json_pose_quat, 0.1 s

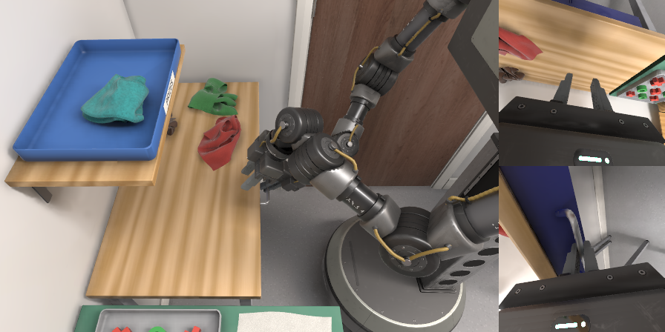R 546 -76 684, 74 0 -67, -67 -1 -74, 10. L 594 51 910, 53 1 -85, -1 100 1, 35. Base. Camera 562 516 1557, 3 -61 -79, -100 -2 -2
{"right": {"position": [0.546, -0.076, 0.684], "rotation": [0.286, -0.648, 0.643, -0.290], "gripper": 0.010}, "left": {"position": [0.594, 0.051, 0.910], "rotation": [0.274, -0.004, 0.962, 0.005], "gripper": 0.035}, "base": [0.000, 0.000, 0.000]}

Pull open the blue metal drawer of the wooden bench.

{"right": {"position": [0.538, -0.076, 0.683], "rotation": [0.286, -0.648, 0.645, -0.287], "gripper": 0.000}, "left": {"position": [0.593, 0.051, 0.910]}}
